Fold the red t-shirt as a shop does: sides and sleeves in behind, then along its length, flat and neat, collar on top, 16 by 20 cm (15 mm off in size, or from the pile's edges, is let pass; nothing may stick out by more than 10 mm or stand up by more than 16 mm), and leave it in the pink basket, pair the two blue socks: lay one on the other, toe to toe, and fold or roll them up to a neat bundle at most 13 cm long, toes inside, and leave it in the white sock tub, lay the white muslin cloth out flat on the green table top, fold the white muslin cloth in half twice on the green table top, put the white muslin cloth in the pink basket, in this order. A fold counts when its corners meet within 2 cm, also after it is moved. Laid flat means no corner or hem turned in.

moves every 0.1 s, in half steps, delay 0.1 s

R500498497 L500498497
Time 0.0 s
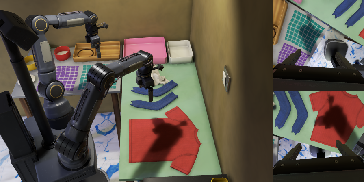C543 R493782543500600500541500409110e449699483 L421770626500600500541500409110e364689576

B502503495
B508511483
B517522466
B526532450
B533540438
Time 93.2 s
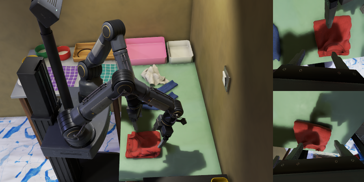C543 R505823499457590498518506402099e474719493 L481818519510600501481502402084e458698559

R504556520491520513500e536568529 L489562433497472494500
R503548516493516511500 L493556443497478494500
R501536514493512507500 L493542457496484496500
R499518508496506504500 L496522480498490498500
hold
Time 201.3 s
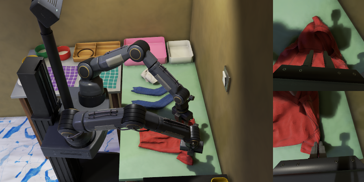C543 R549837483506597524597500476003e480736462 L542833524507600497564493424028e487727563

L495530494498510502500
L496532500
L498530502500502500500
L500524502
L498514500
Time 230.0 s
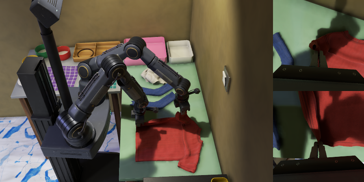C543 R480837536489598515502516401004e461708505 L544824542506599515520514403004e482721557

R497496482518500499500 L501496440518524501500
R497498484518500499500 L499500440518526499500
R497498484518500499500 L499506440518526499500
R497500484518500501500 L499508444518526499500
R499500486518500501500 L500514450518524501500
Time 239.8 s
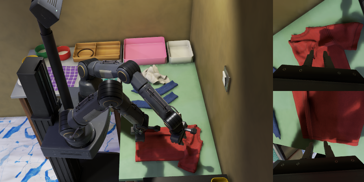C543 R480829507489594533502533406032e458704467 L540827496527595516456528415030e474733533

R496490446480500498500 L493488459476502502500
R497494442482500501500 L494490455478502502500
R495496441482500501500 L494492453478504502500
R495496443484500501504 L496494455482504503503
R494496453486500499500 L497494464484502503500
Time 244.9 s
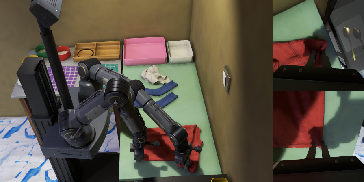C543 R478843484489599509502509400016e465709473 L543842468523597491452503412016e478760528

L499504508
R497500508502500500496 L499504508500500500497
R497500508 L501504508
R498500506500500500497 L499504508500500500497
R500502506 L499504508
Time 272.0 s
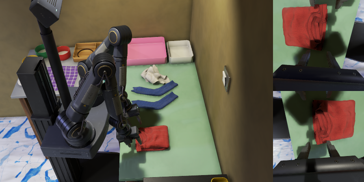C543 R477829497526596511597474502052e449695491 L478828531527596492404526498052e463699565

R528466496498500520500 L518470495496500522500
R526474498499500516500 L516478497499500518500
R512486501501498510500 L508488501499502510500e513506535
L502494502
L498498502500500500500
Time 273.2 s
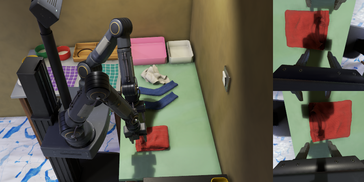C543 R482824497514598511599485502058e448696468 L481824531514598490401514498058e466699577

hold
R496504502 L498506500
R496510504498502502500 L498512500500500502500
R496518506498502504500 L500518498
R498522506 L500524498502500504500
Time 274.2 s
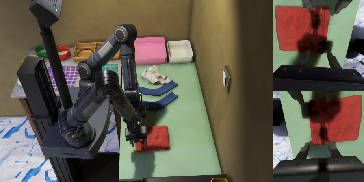C543 R481834498509599509600490502058e458702475 L481834530510599491401510498058e473706570

R500530500 L500530500
R500528500 L498528500
R498524500 L498526502
R498520502 L498520502
R498516500 L498514500
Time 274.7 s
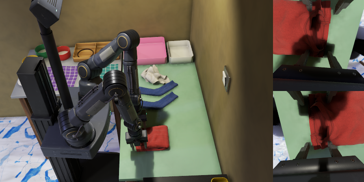C543 R481841498509599509600491502058e464706481 L482841530509599491400509498058e474710563

L498508500
hold
hold
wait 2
R500502502500500498495 L500500500502500500496
R502502502500500496491 L502500500502500498491
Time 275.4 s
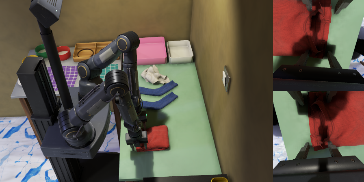C543 R482842498510599509599490502058e464707483 L482842530510599491400509498058e474710561

R504502502500500496500 L504500500
R504500500500500496487 L504500502500500498492
R502502500 L502500500500498498495
R502502500500500498494 L502500500500500498494
R502500500500500498500 L502502500500500498500
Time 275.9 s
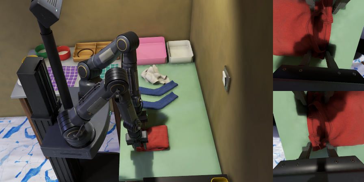C543 R483842499513599509599487502040e464707486 L483842530512599492401512498040e473710560

R502500500498500498496 L502502502500500498496
R502502500498500498500 L502500502500500498500
R502502500500500498496 L502500500500500498496
R502500500500500496500 L504500500500500496500
R502500500500500496496 L504502500500500496496
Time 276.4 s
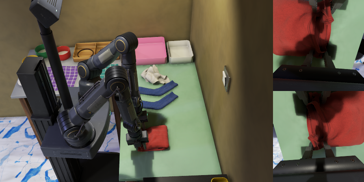C543 R484842499516598509599484502032e464707489 L484842530514599492401514498032e471709557

R504502500500500496500 L502500502500500496500
R504502500500500496495 L502500502500500496496
R504500500498500496500 L504500500500500496500
R502500500498500494496 L504502500500500496495
R502502500 L504500500500500494500e488500479
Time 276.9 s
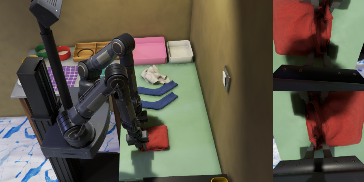C543 R485842499520598509598480502021e463707494 L485842530517598492402517498020e468709552

R502502500500500498495 L502500500500500494496e489500483
R504500500500500498500 L504500500e497502490
R504502500500500500495 L504502500500500498496e500502496
R504502500500500500500 L504500500e500502498
R504502500500500500496 L504500500500500500496e500502500
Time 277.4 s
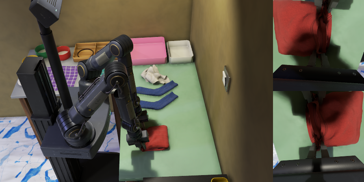C543 R486842499522597509598478502013e463707495 L487842530521598492402521498013e466708550

R504500500
R504500500 L504500502
hold
L502500500
hold
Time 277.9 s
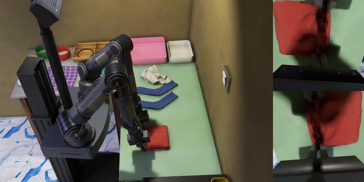C543 R487841499522597509598478502009e463707494 L487842530520598492402520498009e467708550

R500502500500500500495 L500500500500500500495
R500502500500500500495 L500502502500500500495
R500500500500500500495 L500502502500500500495
hold
hold
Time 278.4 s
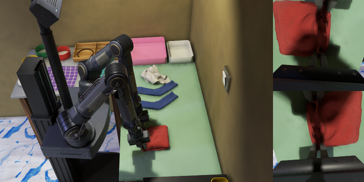C543 R488841498522597509598478502007e463707493 L488842530520598492402520498006e467708551

hold
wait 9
R502490500 L500488502e499492510
R506476500498500504500 L504476500500498500500
R510460501500500506500 L510460501500498502500
R514450501500500506500 L516450503500500504500
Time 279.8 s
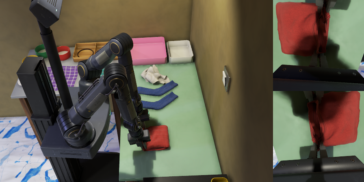C543 R489838499520598509598480502007e461704485 L488838530520598492402520497006e468706558

R522444500500500506500 L520444504500500506500
R528440500500500506500 L524440504500500506500
R532442501500500506500 L530442500500500506500
R536442501500500506500 L534442501500500506500
R536442503500500506500 L536444501500502506500
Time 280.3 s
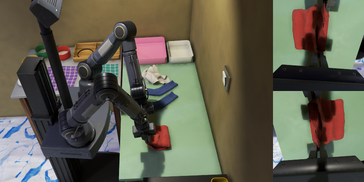C543 R495824499515599508599485502007e453700467 L495824530515598492401515497006e471703580

R536442503502500506500 L536444501500502506500
R536444503 L536444501500500504500
R538442501500500504500 L536440501
R534442501 L532440501500500502500
R530440500500500504500 L530440500500500504500
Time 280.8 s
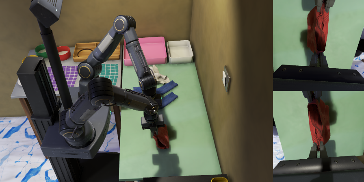C543 R505809499510599509599489502007e450699462 L505809530512599492401511497006e469702590

R520438500 L520440502
R512436501500500502500 L510438501500500502500
R502436502 L502436500
R500436502 L500434500
R498436500 L498434500
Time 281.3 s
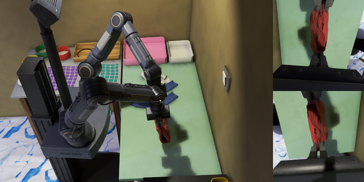C543 R509793499509599509600491502007e444695461 L509793531509599492400509497006e464698594

R498440500 L496440500
R498452502 L498454502
R498464502 L498464502
R500480500 L500480500
L498492500
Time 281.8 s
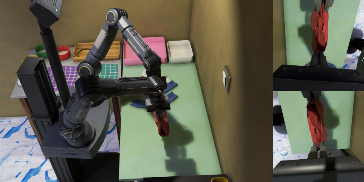C543 R510781499509599509600491502007e440693460 L509781531510599491400509497006e460696596

hold
hold
hold
hold
hold
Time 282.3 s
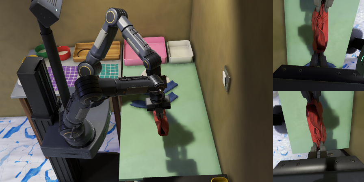C543 R510780499509599509600491502007e440693460 L509780531510599492400509497006e460696596

hold
hold
hold
hold
B500500501
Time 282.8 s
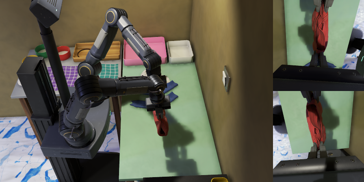C543 R510780499509599509600491502007e440693460 L509780531510599492400509497006e460696596

B500500506
B500500513
B501500521
B501500529
R498498502 B502500537
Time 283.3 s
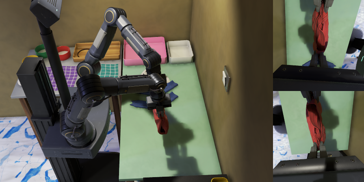C543 R511780504508599509599491506007e444693463 L509780535510599492401509493006e457696599

B502500546
B502500552
B501501558
B502501564
B502501570
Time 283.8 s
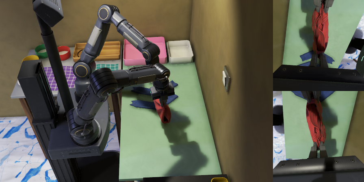C543 R516780525506599510597491524007e458693474 L508780556511599494404509475006e444696610

B503500573
B503500579
B503500583
B502501583
B503501586
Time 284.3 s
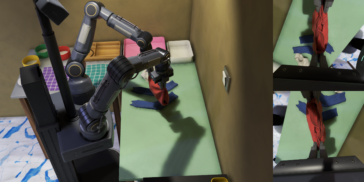C543 R515780559503599512586491550007e474693494 L499781586512599497414509450006e423696621

B503500587
B503500590
B503501589
B503501587
B503500583
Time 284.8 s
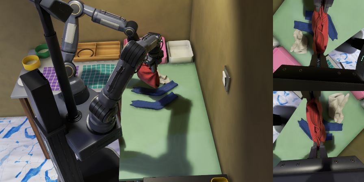C543 R503780596500599512567491574007e484693521 L480780616513599501434509426006e396696626

B503500582
B503501577
B502501573
B502500570
B502500563
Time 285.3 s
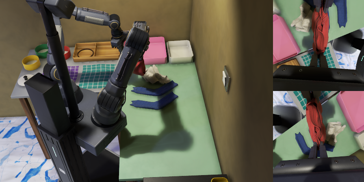C543 R483780624496599511543491590007e486693546 L455781637512599505457509410006e373696623

B502500558
B502501550
B501500544
B501500538
B501500529
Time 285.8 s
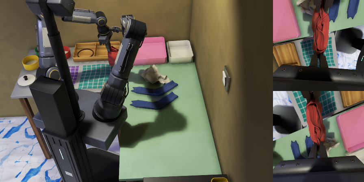C543 R466780639494599510526491596007e484693562 L436781647511599507475509404006e359696617

B501500521
B500500513
B502499505
L500498498 B510495501
B524488499
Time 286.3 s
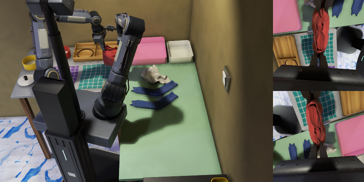C543 R461780643494599510520491598007e484693567 L430780649510599507480509402006e357696617

B536482499
B541479499
B534482499
B521489500
hold
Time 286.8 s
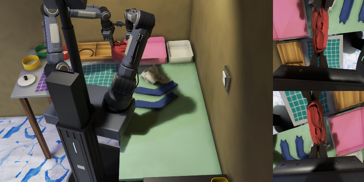C543 R476781657493599510521492598007e498693579 L445781663510599507480509402006e371696630

hold
hold
hold
hold
hold
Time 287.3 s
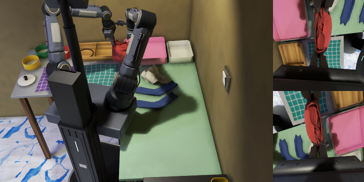C543 R475780656494599510520491598007e497693580 L445780663510599507480509402006e370696630

hold
hold
hold
hold
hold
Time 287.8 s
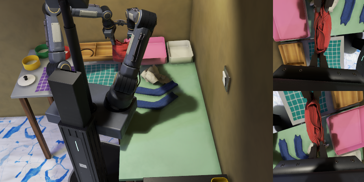C543 R476780656494599510520491598007e498693580 L445780663510599507480509402006e370696630

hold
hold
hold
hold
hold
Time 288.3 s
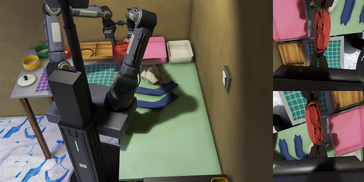C543 R476780656494599510520491598007e498693580 L445780663510599507480509402006e371696630

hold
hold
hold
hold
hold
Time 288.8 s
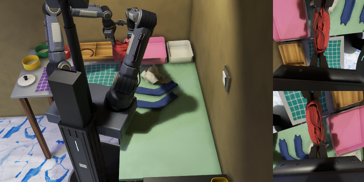C543 R476780656494599510520491598007e498693580 L445780663510599507480509402006e370696630

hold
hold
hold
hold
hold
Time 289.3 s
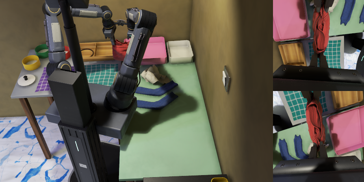C543 R476780656494599510520491598007e498693580 L445780663510599507480509402006e370696630

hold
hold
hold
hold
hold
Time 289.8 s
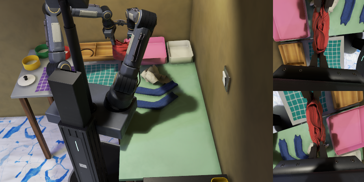C543 R476780656494599510520491598007e498693580 L445780663510599507480509402006e370696630

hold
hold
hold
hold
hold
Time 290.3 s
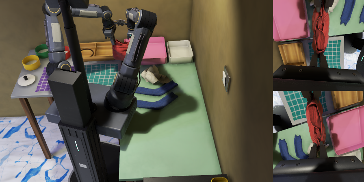C543 R476780656494599510520491598007e498693580 L445780663510599507480509402006e370696630

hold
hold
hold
R506500511502498500500 L505498509502498500500
R514498524504498499500 L511498523504498499500
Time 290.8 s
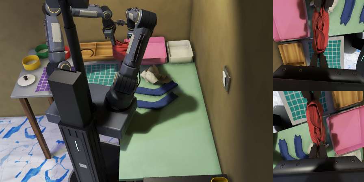C543 R476780657494599510520491598007e498694580 L445780663510599507480509402006e371696630

R522498539506496499500 L520500538506496499500
R525500549508496499500 L525500547508496497500
R529500558510494497500 L530498552510496497500
R531500562510494497500 L530498556510494497500
R532498564510494499500 L531498558510494499500
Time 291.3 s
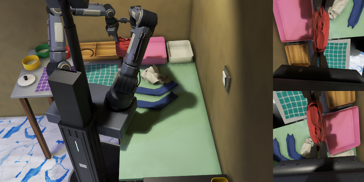C543 R482780669495599516517485597007e499698587 L451781674511598513483515403006e377699635

R532498564512496498500 L531500560512494498500
R532498564512496496500 L531500560512494496500
R532498564512494496500 L529498560512494496500
R530500566512494498500 L527498561510496497500
R527500563512494498500 L529500558510496499500
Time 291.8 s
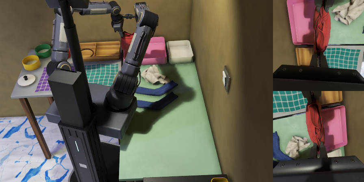C543 R490781686495597525512476596007e501705597 L459781690512597523489524404006e386705640

R527500563512494496500 L528500557512494498500
R530500564512494498500 L528500557512494496500
R530500568514494498500 L529500562514494498500
R530502570516496500500 L530502564518494499500
R533504574518496499500 L532506566520494499500
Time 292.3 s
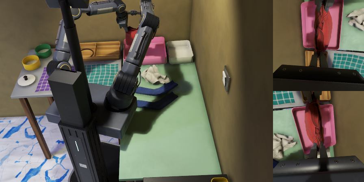C543 R498781704495594534507466594007e502714607 L467781706512594532493533406006e396713644

R535508576520494499500 L532508570520496499500
R534512578520494499500 L533512572518496499500
R531514574518494499500 L532514566518494499500
R526516565518494499500 L527516559520494499500
R520520556520494499500 L520520552520494499500
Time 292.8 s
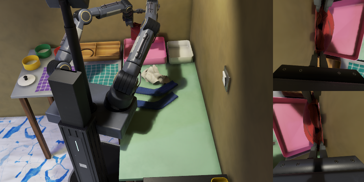C543 R507784724493588548502452588007e503730618 L475785724510587548498548412006e409725647

R512524543518496499500 L512524541518496499500
R507530531516498500500 L506530529514496500500
R501542520512498500500 L501542520510498501500
R498554512508498501500 L500554512508498499500
R497550508 L497552507506500499500
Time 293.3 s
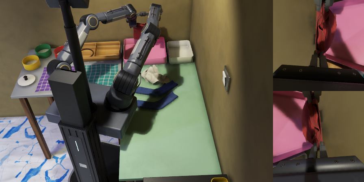C543 R510794733491581558500441581007e504739621 L478793733509581558500558419006e414732648

R498540502504500499500 L496542503
R498522498 L496522501
hold
hold
hold
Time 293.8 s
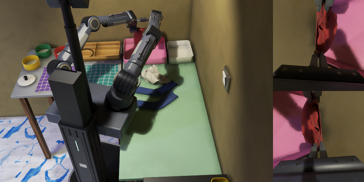C543 R510801734491580560500440580007e505741622 L478801734509580560500560420006e415734649

hold
R498496498
L497496496
R496496499
hold
L498498498
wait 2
R499502496 L498504498
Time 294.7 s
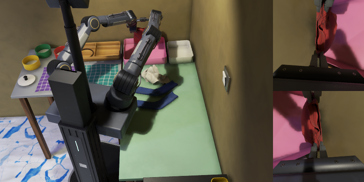C543 R509801734491580560500440580007e505741622 L478801734509580560500560420006e415734649

R499510496 L498512498502500500500
R499522496 L497522496
R499532496 L497530496
R499538492500502500500 L497536492500500500500e502522512
R500538486 L496538488498500500500e501520508
